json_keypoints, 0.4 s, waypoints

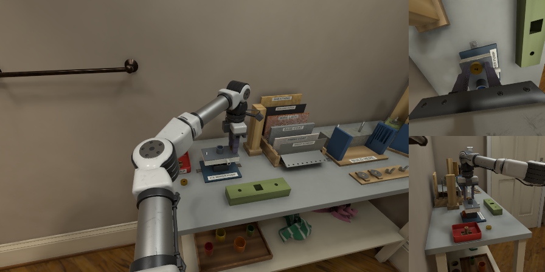R 738 -413 907, -1 -1 -100, -96 28 1, 35. Camera 250 -40 1342, 75 -38 -54, -45 -89 0
{"arm": {"points": [739.0, -412.5, 1027.1, 764.4, -421.1, 906.9, 711.4, -405.6, 907.3]}}

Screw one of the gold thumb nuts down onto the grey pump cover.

{"arm": {"points": [738.6, -412.3, 1026.6, 759.0, -396.0, 906.2, 716.3, -430.9, 906.9]}}
